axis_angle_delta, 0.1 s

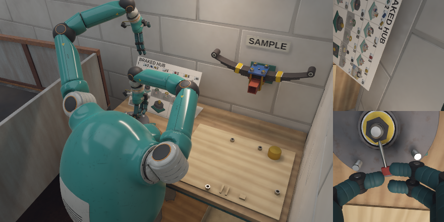R 310 212 147, 2 -1 -100, 92 39 1, 4, tips 0 -14 130, 12 9 131, -12 6 129. L 518 355 438, 48 10 -87, 76 44 47, 126, tips 0 86 138, 12 -85 140, -12 -86 139. Base. Camera -404 -648 1010, 57 55 -61, 67 -74 -4

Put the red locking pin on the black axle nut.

right position: 0.0 0.0 -0.7; gripper: 0.0; thumb: 0.0 0.3 -0.3; index: 0.0 -0.5 -0.3; middle: 0.0 0.0 0.0
left position: 0.0 0.0 0.0; thumb: 0.0 0.0 0.0; index: 0.0 0.1 0.1; middle: 0.0 0.0 0.0
